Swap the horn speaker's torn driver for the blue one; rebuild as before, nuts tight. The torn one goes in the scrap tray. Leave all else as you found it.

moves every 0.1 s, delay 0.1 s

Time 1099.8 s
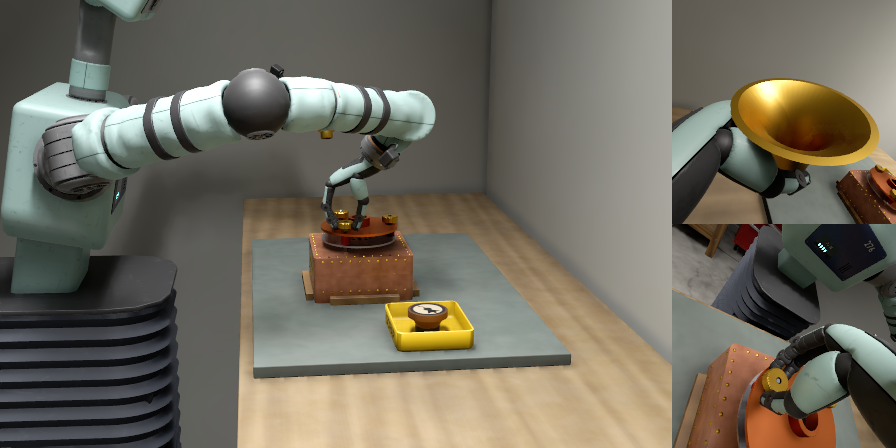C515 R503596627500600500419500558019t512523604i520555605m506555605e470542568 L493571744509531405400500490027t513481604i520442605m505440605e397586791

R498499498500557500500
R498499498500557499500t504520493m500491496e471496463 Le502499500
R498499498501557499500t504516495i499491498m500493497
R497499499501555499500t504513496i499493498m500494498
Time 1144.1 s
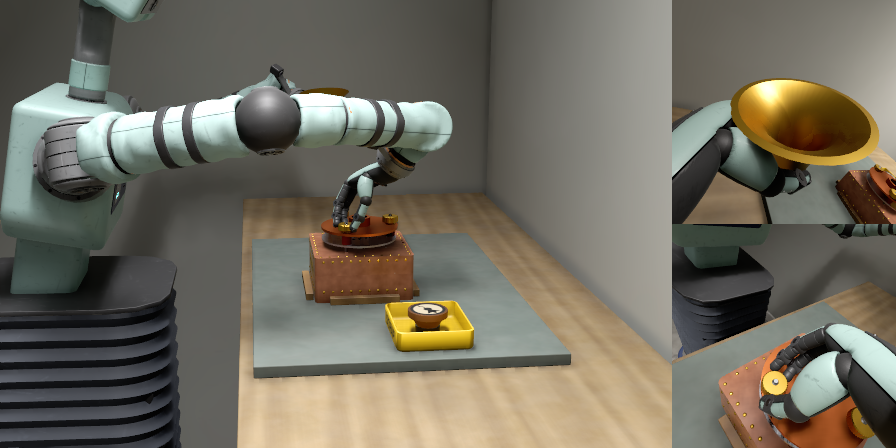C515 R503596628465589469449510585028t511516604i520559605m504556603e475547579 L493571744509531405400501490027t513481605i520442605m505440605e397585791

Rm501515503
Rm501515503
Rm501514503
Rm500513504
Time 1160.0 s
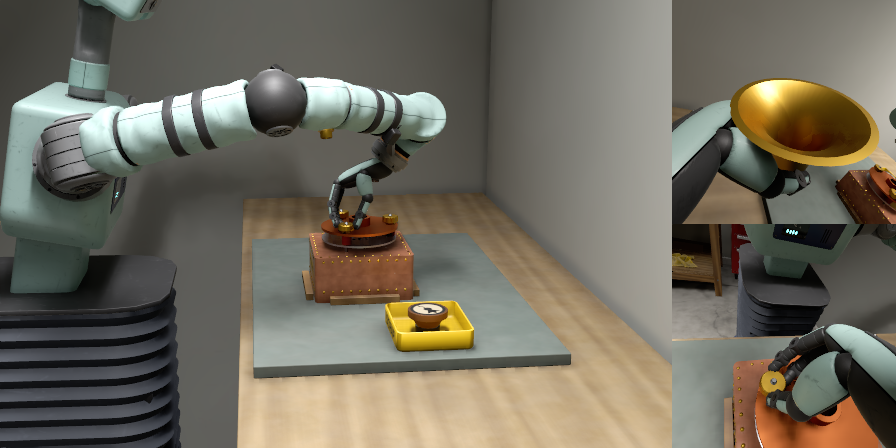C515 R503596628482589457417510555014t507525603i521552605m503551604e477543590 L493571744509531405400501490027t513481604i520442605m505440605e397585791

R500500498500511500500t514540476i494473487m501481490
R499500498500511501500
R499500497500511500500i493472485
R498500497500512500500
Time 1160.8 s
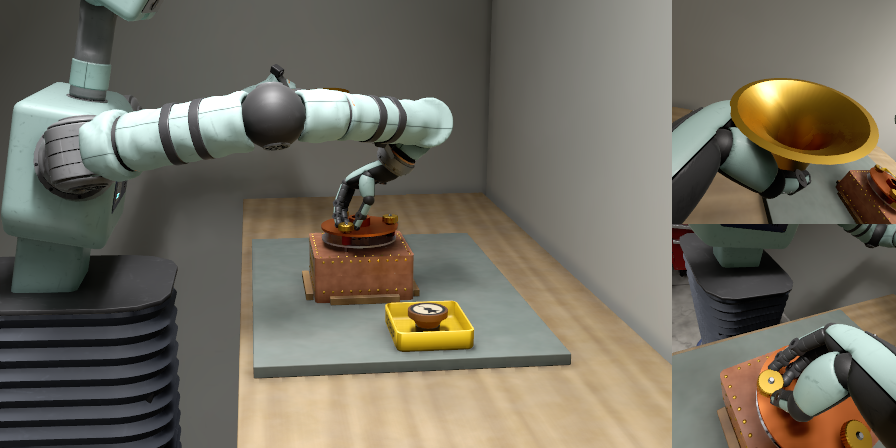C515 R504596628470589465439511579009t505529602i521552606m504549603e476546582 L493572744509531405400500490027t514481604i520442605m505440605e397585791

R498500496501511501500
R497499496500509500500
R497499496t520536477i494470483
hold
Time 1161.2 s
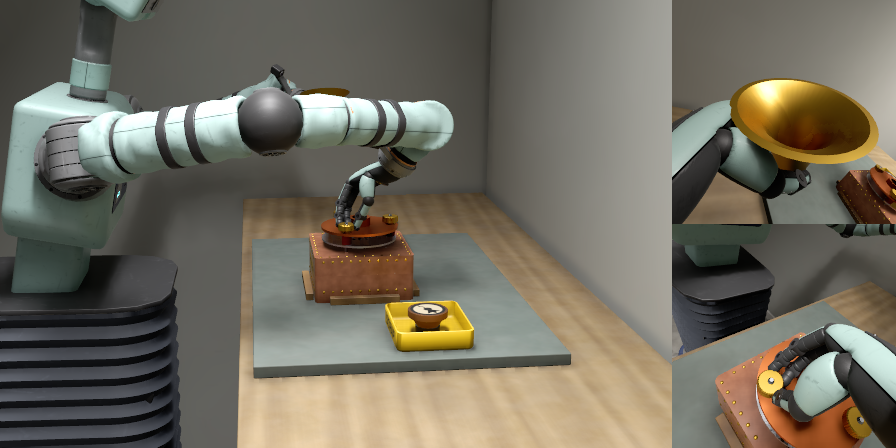C515 R504596628466589469449511585009t504529601i521552606m505549603e475547579 L493572744509531405400500490027t514481604i520442605m505440605e396585791

hold
Rt513520492i496484493m500491496
Rt500501500i499500500m500499500
Rt500499500i500501500m500501500
Rt501499500i500501500m500501500
Rt502499500i500502500m500501500
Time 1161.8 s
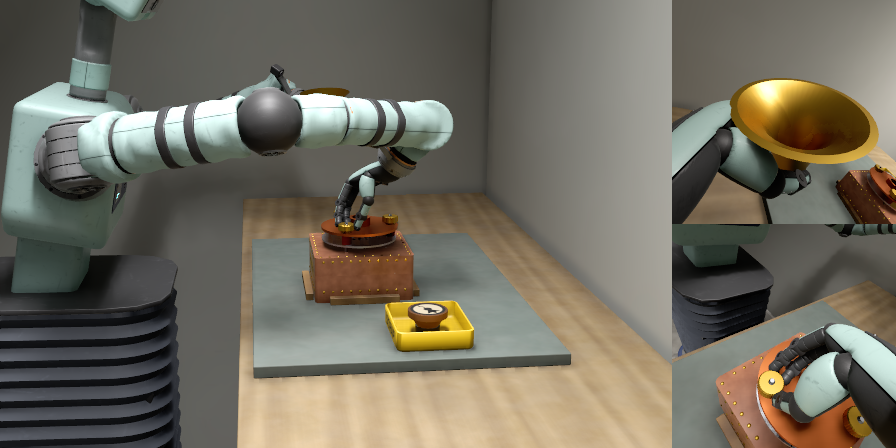C515 R503596628466589469449510585014t502527601i521554606m504551604e475547579 L493571744509531405400500490027t514481604i520442605m505440605e397585791

Rt502498500i500502500m500501500
Rt506491502i500508499m500509501
Rt510488503i499507499m501513501
Rt512489503m501514502
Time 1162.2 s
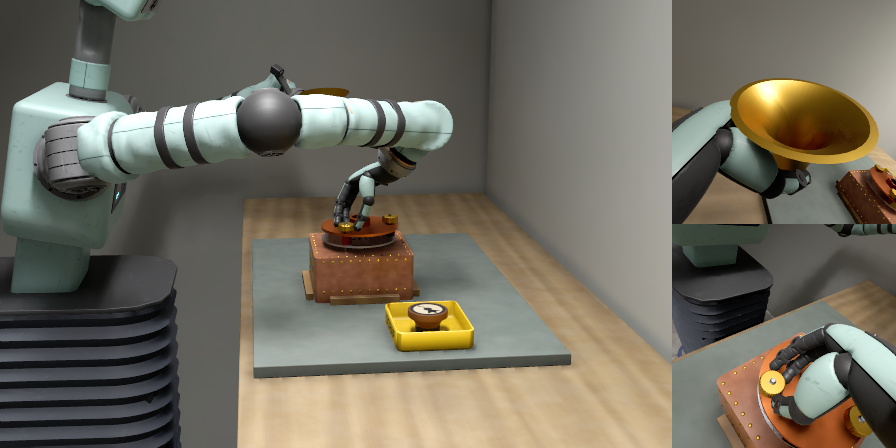C515 R503596628466589469449510586023t505522602i521559606m504554603e475547578 L493571744509531405400500490027t514481604i520442605m505440605e397585791

Rt506496501m501513502
Rt501500500m501511502
Rt499502500i500499500
Rm500508502
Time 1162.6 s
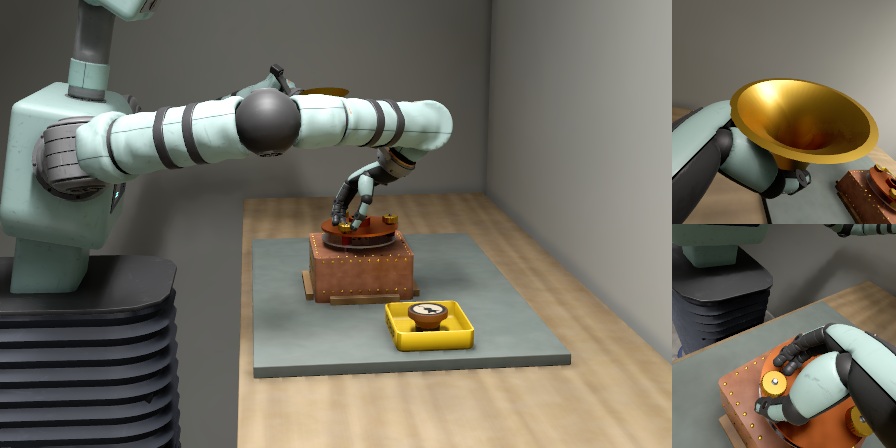C515 R503596628465589469449510586035t513515604i520563605m506564604e475547579 L493571744509531405400500490027t514481604i520442605m505440605e397585791

hold
R498500499m500507503
hold
Rm499506503 Lt500488497
hold
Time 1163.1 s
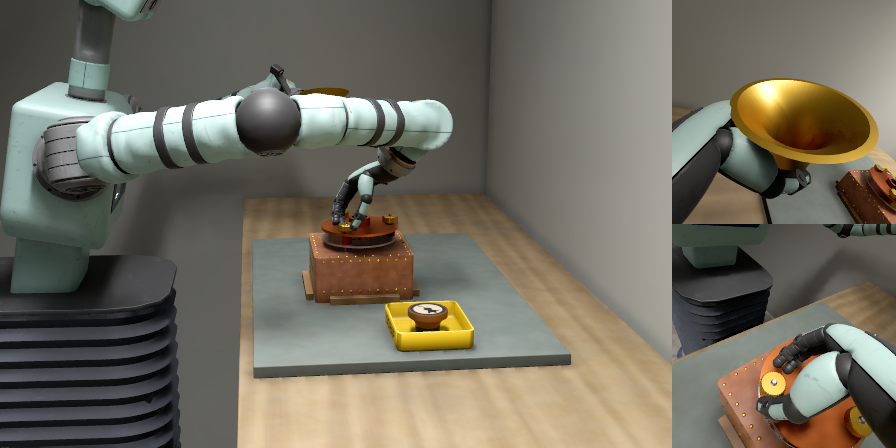C515 R503595628465589469449510586034t513516604i520562605m506565605e475547579 L493571744509531405400500490027t513481604i520442605m505440605e397585791

R499501499496492504500
R499502500488479511500m499506502
R498502503486471511500m499504502
R497501504492468504500
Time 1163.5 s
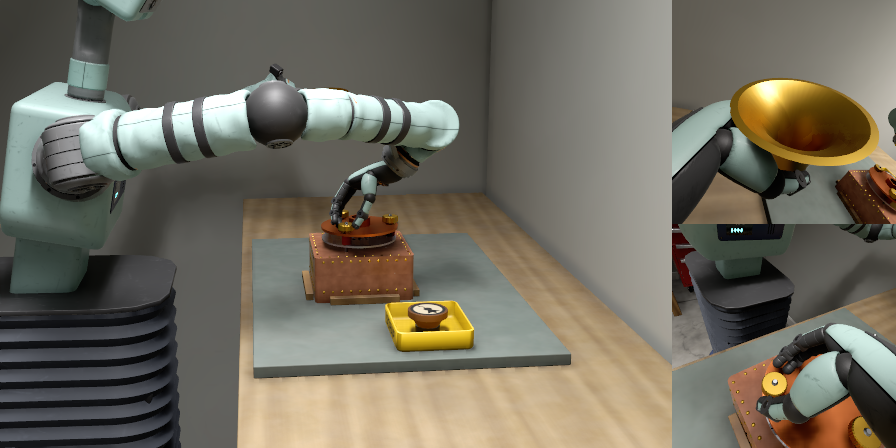C515 R503595628466580450428512568034t513516604i520562605m505564605e478545596 L493572744509531405400500490027t513481604i520442605m505440605e397585791

R495501501497466500500
R494501498499465500500m500505502
R495501497499473500500
R498503497499486499500
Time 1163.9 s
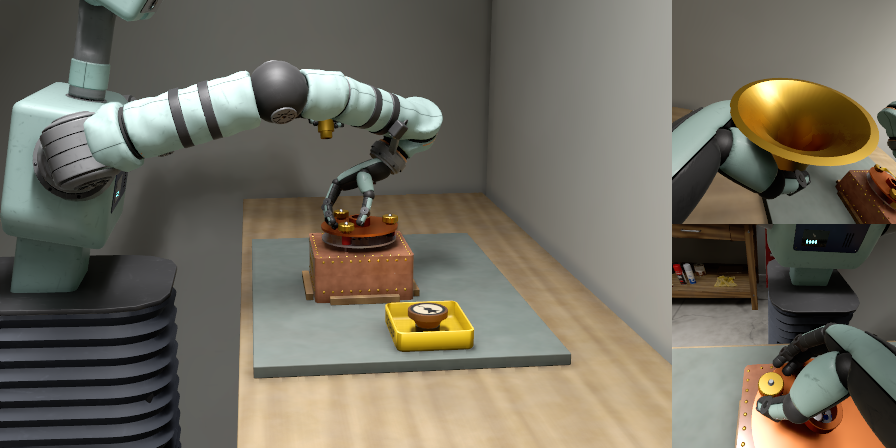C515 R503595629492578438405513528034t513516604i520562605m505563605e476539606 L493571744509531405400501490027t513481604i520442605m505440605e397585791

Rt500505500i500496500m500496501
R499503497500500500500m500495500
Ri500496500m499495500
R500503496499501499500t500504500i500496500m499495500
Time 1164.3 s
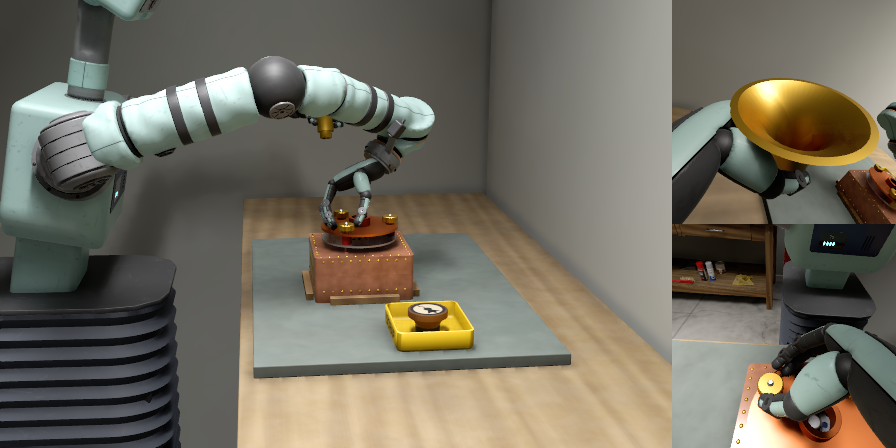C515 R503595629494579438404513525026t513520604i520558605m506560605e476539607 L493571744509531405400501490027t513481604i520442605m505440605e397585791

R500502497499501499500t500499500i500496500m499495500
Ri500496500
R500502498500501500500i500495500m499496501
Ri500501500m499496501
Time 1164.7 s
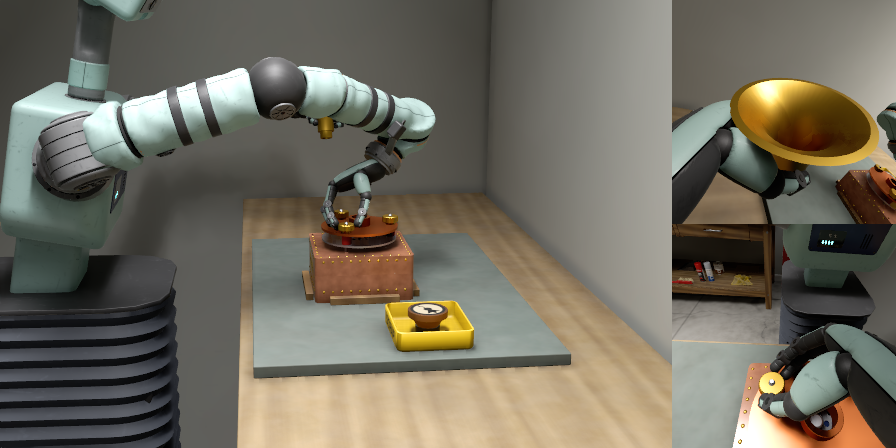C515 R503596629493578438405513527023t513519604i520554605m506556605e476539607 L493571744509531405400501490027t513481604i520442605m505440605e397585791

R500501497500501499500i500501500m499496501
Rm499495500
R501502497t502518495i498490497m499493497
R501502497500501500500t504534486i497481493m499485492
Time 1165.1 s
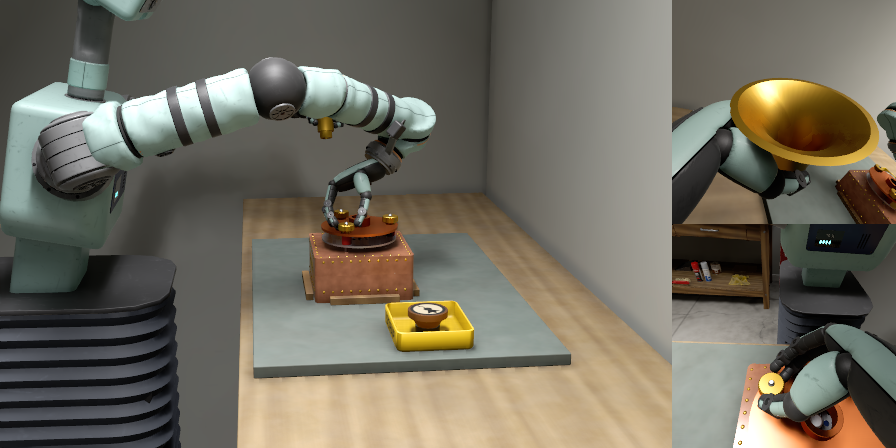C515 R503596629493578438405513528020t513521604i520554605m506554605e476539606 L493571744509531405400501490027t513481604i520442605m505440605e397585791

Rt506543475i496476489m498478487
R500502497500501500500t504539478i496478490m498478488
R500502497500503499500t504537478i496481491m498479489
R501502497500507499500t504537477m498479488
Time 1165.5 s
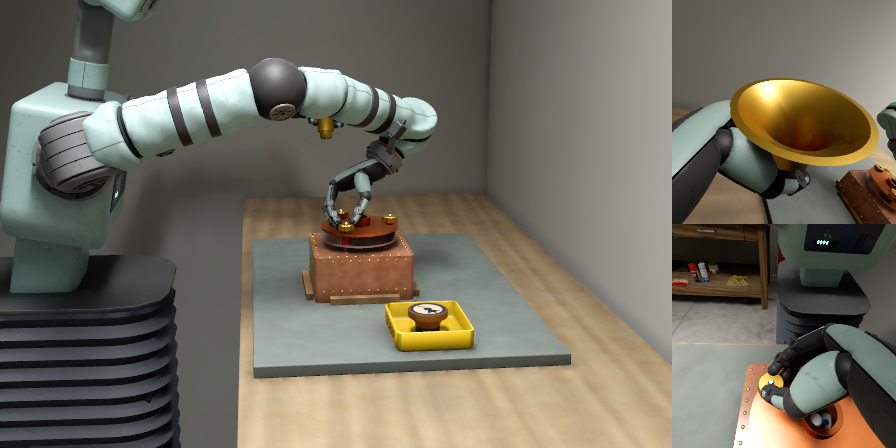C515 R503595629491578438406514530012t515527603i522549604m506554605e476540606 L493571744509531405400501490027t513481604i520442605m505440605e397585791

R501502496500510500500
R501502497500511500500
R501503497500512500500
R500503497500512501500
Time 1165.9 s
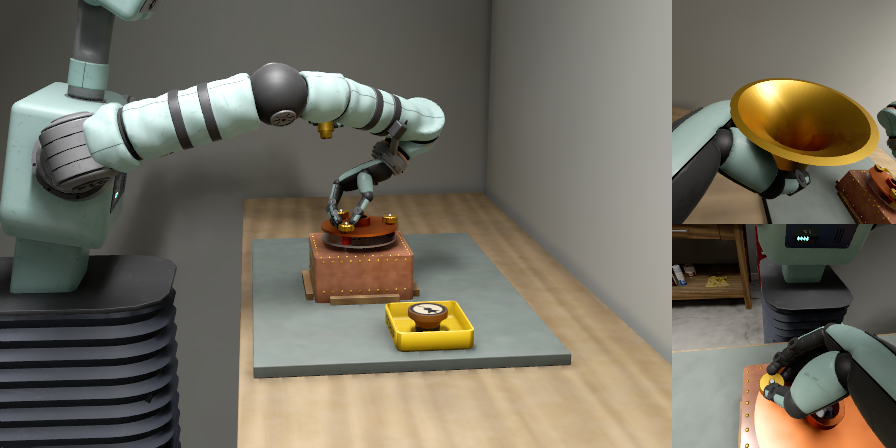C515 R503595628482578440412514545011t513529602i522549605m505555605e477542604 L493571744509531405400501490027t513481604i520442605m505440605e397585791

R500503497501511501500
R499503498501512500500
R499504498500512500500
R499504498500512501500
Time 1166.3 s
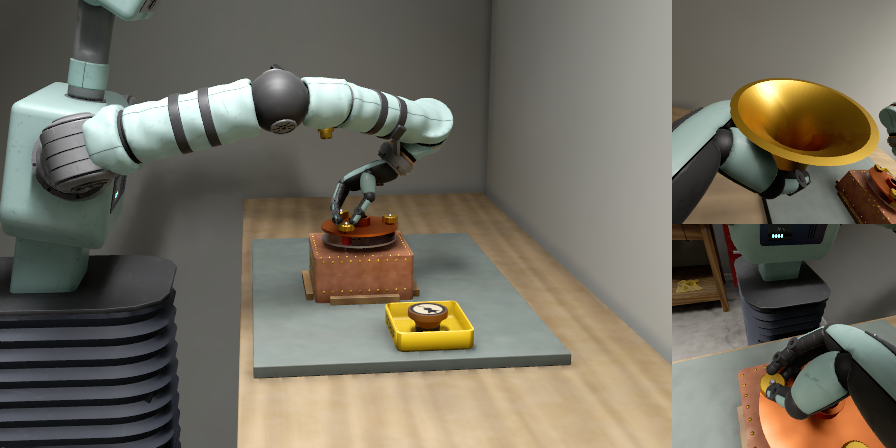C515 R503595628473578444421515559010t511530602i522549605m505555606e478544600 L493571744509531405400501490027t513481604i520442605m505440605e397585791

R499504498501512501500
R499504498501512501500 Lt502488498m499507498
R499504498501512501500
R499504498500513501500t508533479i497490494
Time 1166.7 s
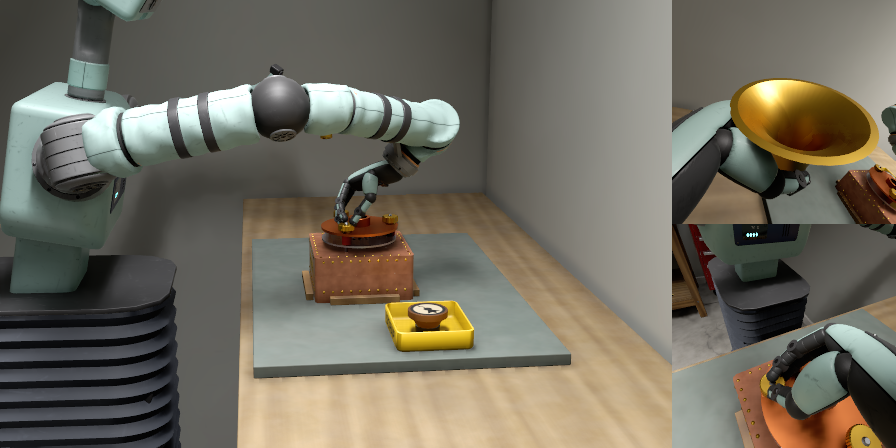C515 R504595628464578450432514572006t510530602i520541601m505556606e478546596 L493571744509531405400500490027t513481604i520442605m505441605e397585791

R498504498500513501500
R499505498501512501500
R500506500500509501500
hold
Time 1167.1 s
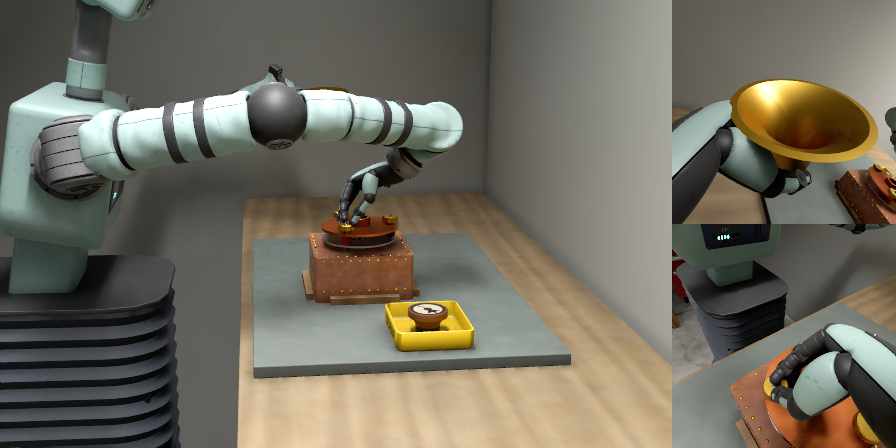C515 R503594627456578456444514582006t506530601i516541601m504556606e478547591 L492571743509531405400501490027t514481604i520442605m505441605e397585791

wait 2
Rt511533481
R500505500t510525488i501496497m500483491 Lt500488497i500507498m500506498
Rt507504500i502508502m501496497
R500504501t506488503i502519503m501505499
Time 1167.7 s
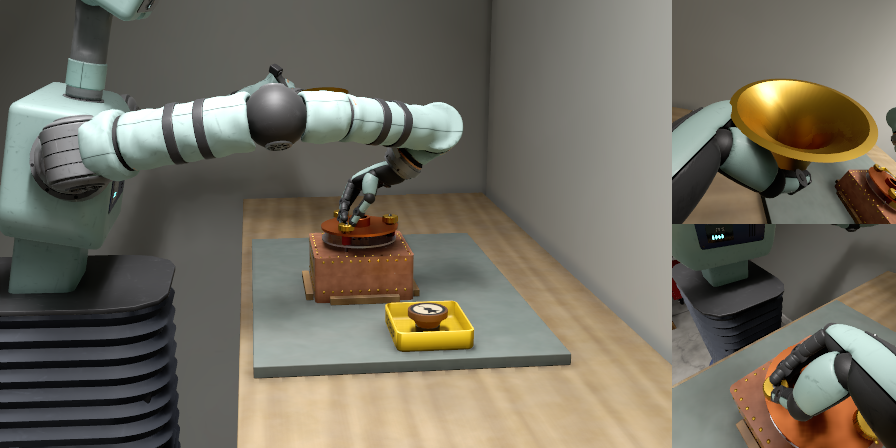C515 R503594628455578456444514582006t507530601i517541601m504556605e478547591 L493571744509531405400501490027t513481604i520442605m505441605e397585791

R499502500t505485503i503522504m501507500
R497500498t503484503i503523504m501508501
R497499498501501500500t501487501i504524504m501504500
R496498499t500497500i504525504m500501500
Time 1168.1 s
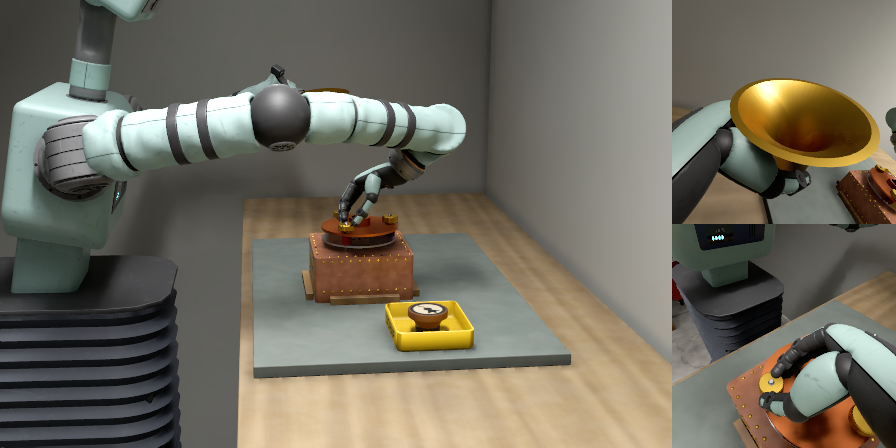C515 R504595628455578456445514582029t513516605i519552602m505562605e478547590 L493572744509531405400500490027t513482604i521443605m505441605e397585791

R497497499t499502500i502511501
R498494499i499496500
R499494499i498491500
R499495499t500501500
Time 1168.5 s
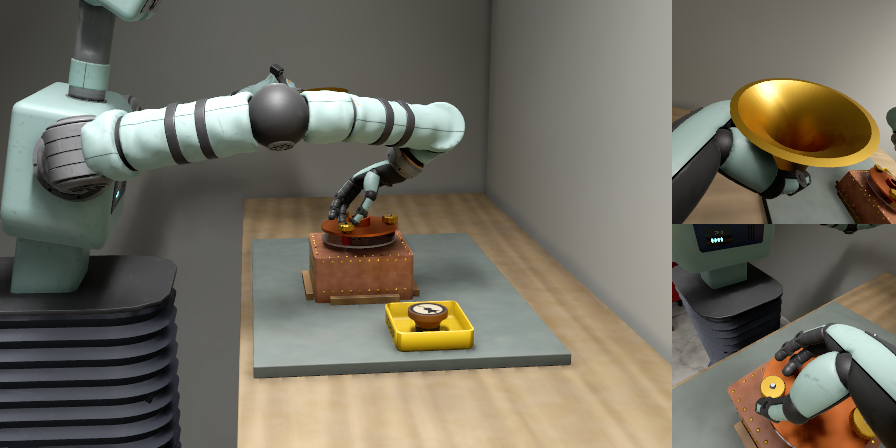C515 R504593628455578457445513583037t513516605i521567606m505563605e478547590 L493571744509531405400501490027t513482604i521443605m505441605e397585791

hold
hold
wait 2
R498499498
R498500497
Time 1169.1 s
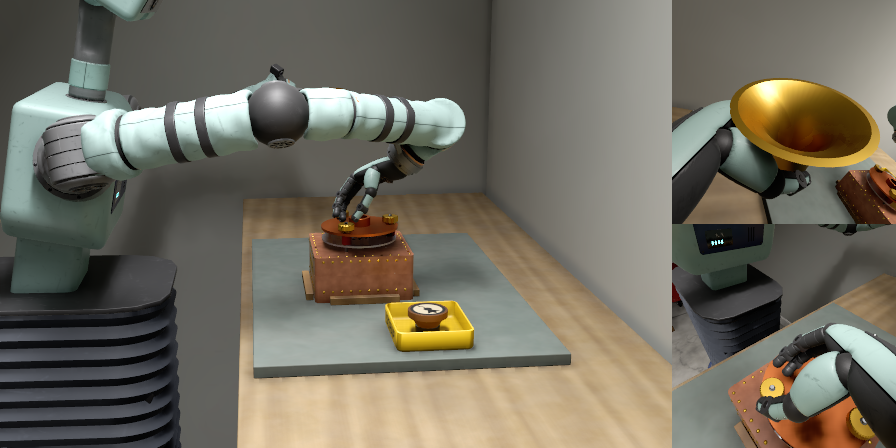C515 R504592628455578457445513583034t513516605i520562606m505563605e478546590 L493571744509531405400500490027t513482604i521443605m505441605e397585791

hold
hold
hold
R496494500511489491500
R494490500523478481500
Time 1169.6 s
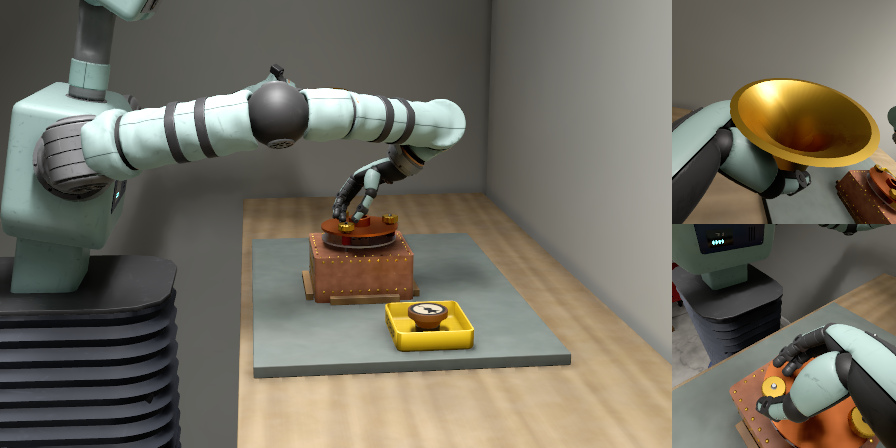C515 R504593628457580458443513582034t513516605i520562606m505563605e477545587 L493571744509531405400500490027t513482604i521443605m505441605e397585791

R493490499530474478500
R493492501532472481500
R495495505526467488500
R497497509517461495500
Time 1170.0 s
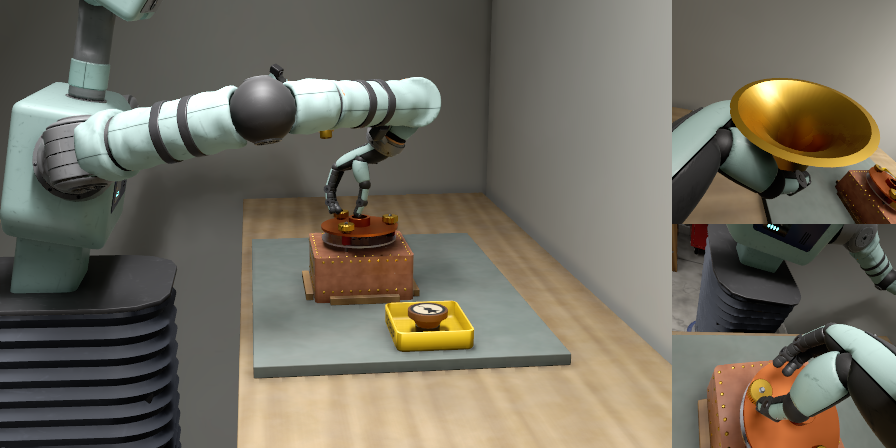C515 R503590629495599490416502554034t513516605i520562606m505563605e473543575 L493571744509531405400501490027t513482604i521443605m505441605e397585791

R498498513509456499500
R498499514503453500500
R497499515500452500500
R497499514500452499500
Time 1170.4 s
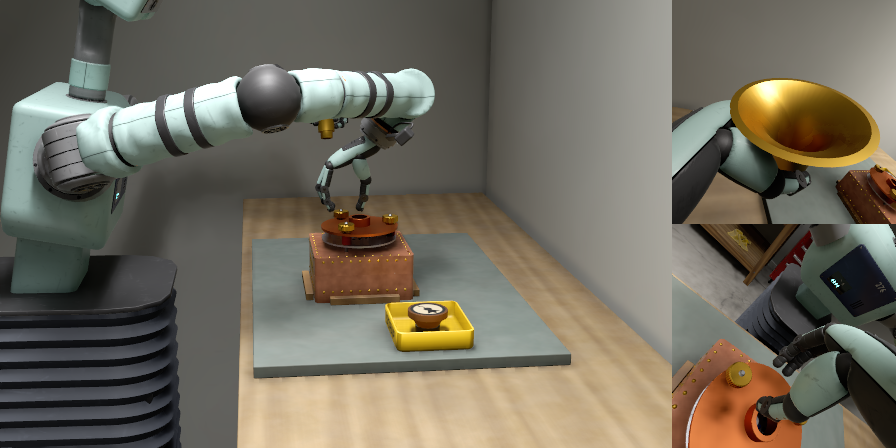C515 R502590636499600501401499489034t513516605i520562606m505563605e475537592 L493572744509531405400500490027t513482604i521443605m505441605e397585791

R497500513500452499500
R497501512500452499500
R497501513500452499500
R497501513499454496500
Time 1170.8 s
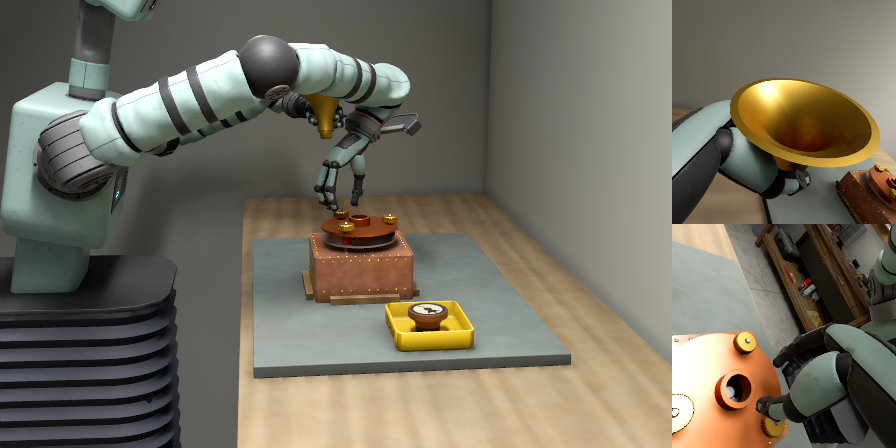C515 R501590642500600500434500425034t513516605i520562606m505563605e472528607 L493571744509531405400500490027t513482604i521443605m505441605e397585791

R495501511497458485500
R493501509498462475500
R493501508503464471500
R494502507506467473500
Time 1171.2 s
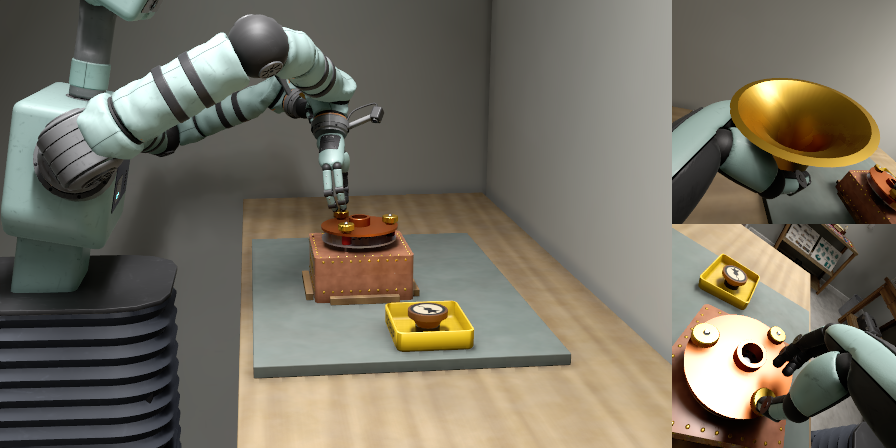C515 R501591647526596504492506400034t513516605i520562606m505563605e469521603 L493571744509531405400500490027t513482604i521443605m505441605e397585791

R495501504505480484500
R497500501502494495500
hold
hold
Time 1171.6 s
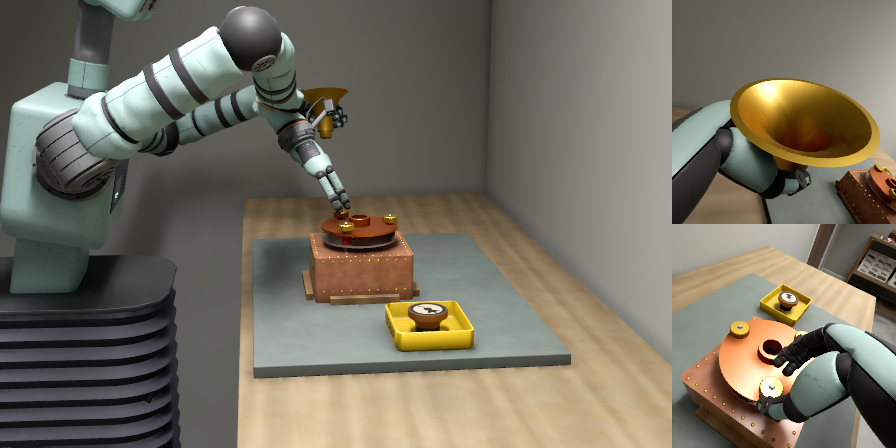C515 R500592650543589518519511402034t513516605i520562606m505563605e468521600 L493571744509531405400500490027t513482604i521443605m505441605e397585791

hold
hold
R499498497
R500498497
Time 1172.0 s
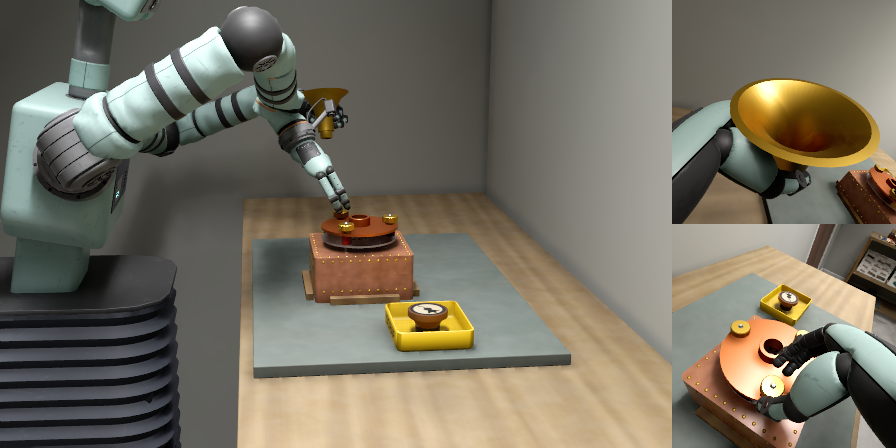C515 R500592650542589518519511402034t513516605i520562606m505563605e468521600 L493571744509531405400500490027t513482604i521443605m505441605e397585791

hold
hold
hold
R499504499
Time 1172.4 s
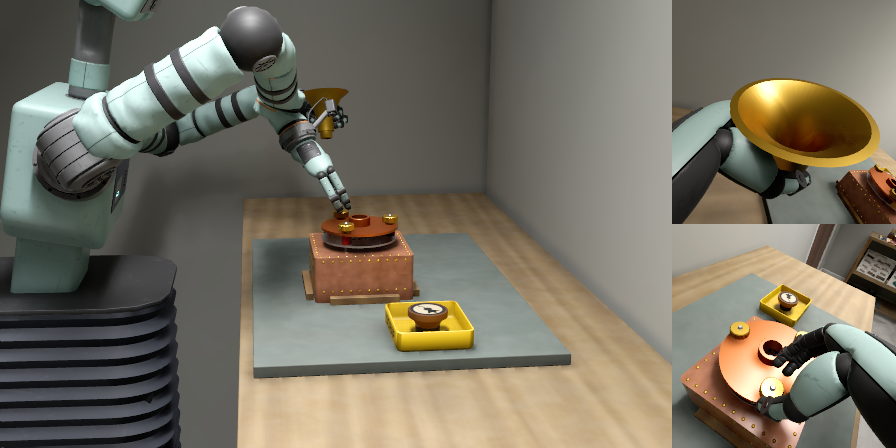C515 R500592649542589518519511402034t513516605i520562606m505563605e468520600 L493571744509531405400500490027t513482604i521443605m505441605e397585791

R499508499
R498509499
R498508499t500503500i500496500m500498500
R499505499500501499500t500505500i500494500m500495500
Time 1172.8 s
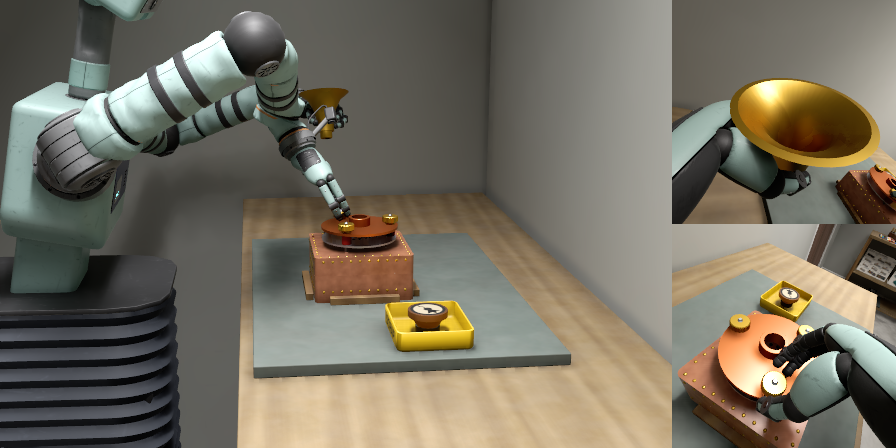C515 R500596649542589518518511402033t513517605i520562606m505562604e469523600 L493571744509531405400500490027t513482604i521443605m505441605e397585791

Ri500494500m500496501
Rt500505500i500494500
R500502500501501500500t500505500i500494500m500497501
Rt500502500i500499500m499497501
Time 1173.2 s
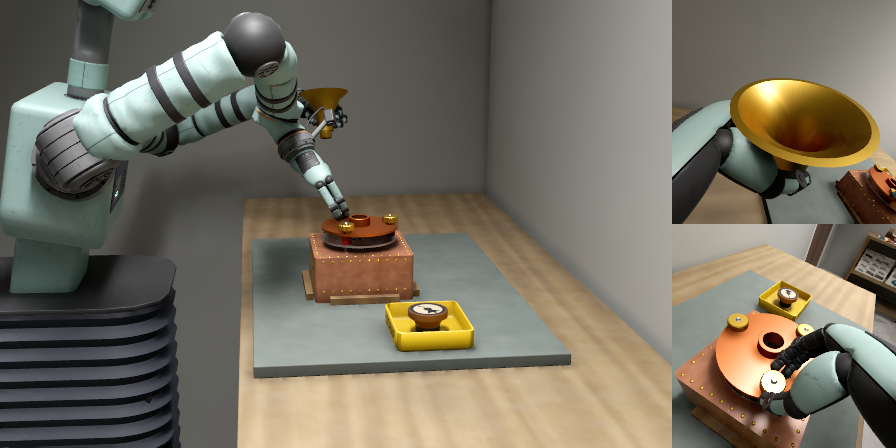C515 R500596649544588517517510402023t513522605i520556606m506558604e469523601 L493571744509531405400501490027t513482604i521443605m505441605e397585791

Rt500499500m499497501
R500502500501501501500m499497501
Rm500497501
R500502500500501500500t501511497i499493498m499498500
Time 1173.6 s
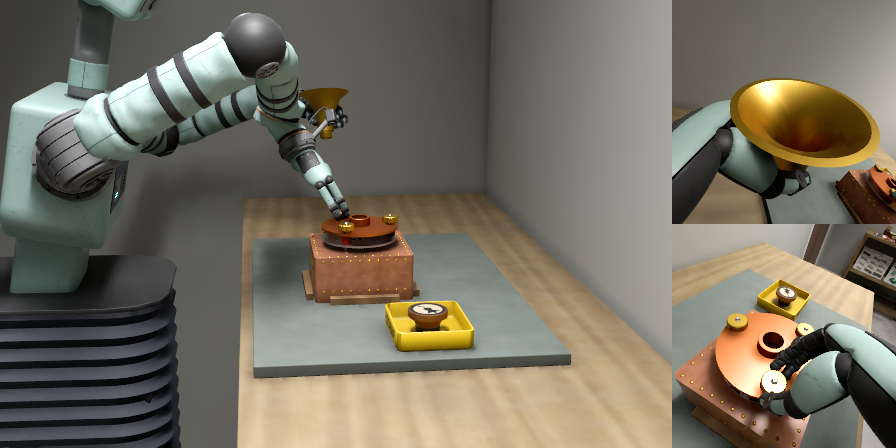C515 R500596649543589517516511402023t512521605i520556606m506556604e470523601 L493571744509531405400501490027t513482604i521443605m505441605e397585791

Rt503529489i498484494m499490496
R499502501501501500500t506542477i497477490m498483491
R499501500t507543474i496475489m499481491
R499500499501501500500
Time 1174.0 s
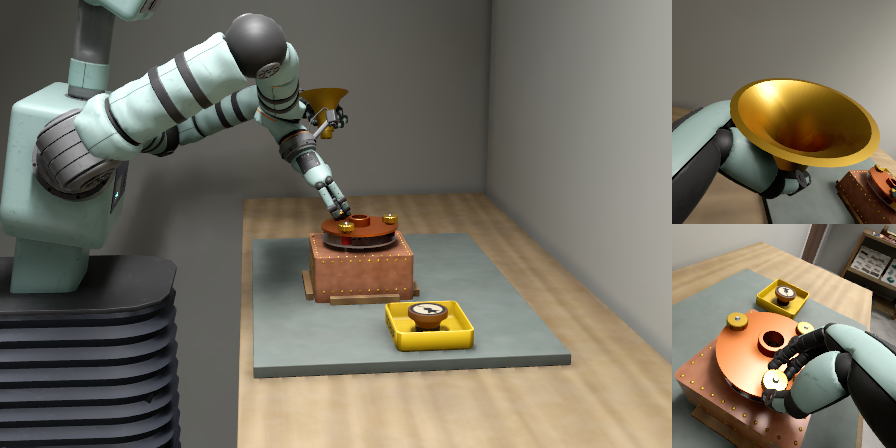C515 R500596650543589516515510402015t512525604i526552605m505554603e470523602 L493572744509531405400500490027t513482604i521443605m505441605e397585791

R499500499500502500500i491478490m499481492 Li498507498m501506498
R500499500500505500500i493476488m497482492
R500499500500509499500i494475488
R500500500500510499500
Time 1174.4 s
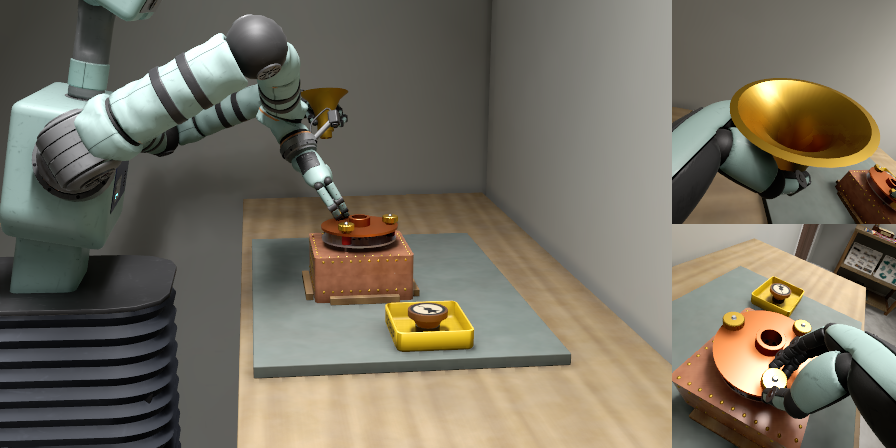C515 R500596650544589512507510401016t512525604i522554605m507555603e470524604 L493571744509531405400500490027t513482604i519443605m506441605e397585791

R500500500500510499500e504508507
R499500499500511500500
R499500499500511500500
R499500499500511499500
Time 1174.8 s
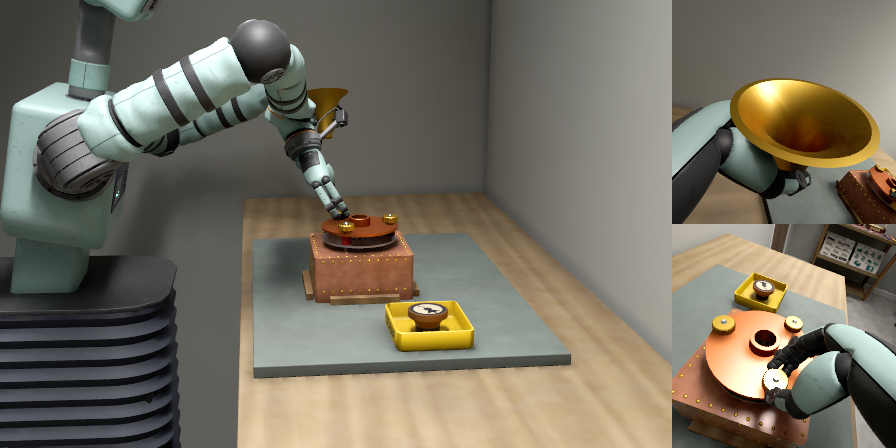C515 R500596650545589505491510401016t509526603i523553605m508556603e471526606 L493572744509531405400500490027t513482604i519443605m506441605e397585791

R498500499500511499500
R498500499500511499500t513540475i493476488
R498500499500512500500
R498500499500512500500
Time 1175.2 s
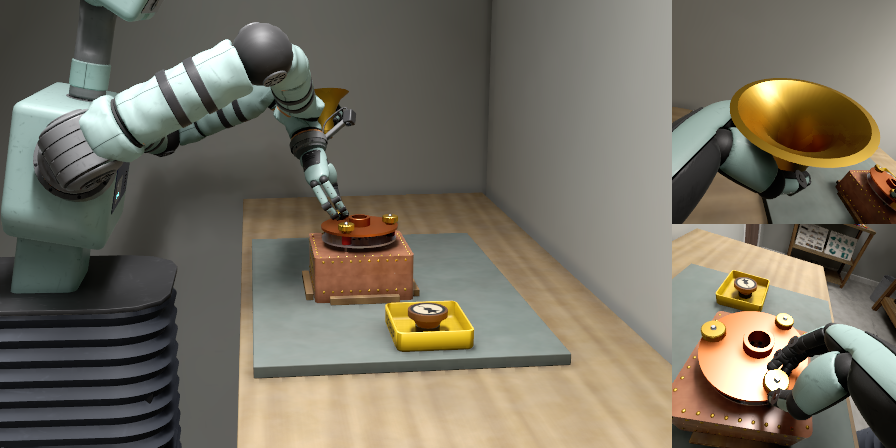C515 R500596650546589498475511404015t507527603i523553605m509557604e471527609 L493572744509531405400500490027t513482604i519443605m506441605e397585791

R497500499500511499500t516539475i493475487m495478490
R497500499499511499500m495476488
R498500500499512500500
R499501499500512500500
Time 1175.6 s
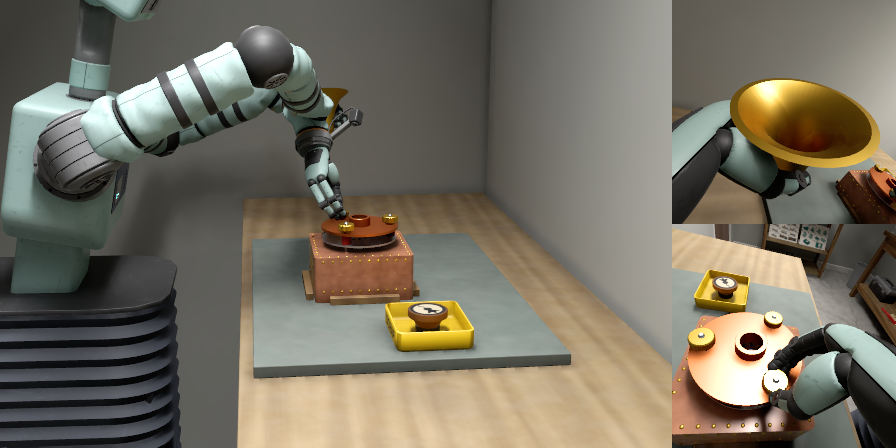C515 R500596650545589490460511409015t506527603i523553605m508556604e471528612 L493571744509531405400501490027t513482604i519443605m506441605e397585791

R499501499500511500500t518539475i493474487
R499501499500511500500
R500501499500511500500t519539474i493473486m498480489
R500501499500507500500
